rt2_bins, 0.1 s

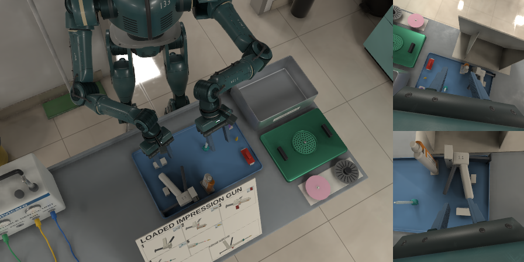R 575 -8 103, 38 24 -89, 53 -85 0, 42. L 606 170 277, 48 21 -85, 40 -92 0, 50. Base. Camera 1056 -73 1471, -38 13 -91, 18 98 7

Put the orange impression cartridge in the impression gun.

0 141 129 126 129 127 130 175 128 128 128 128 128 128 138 128 128 128
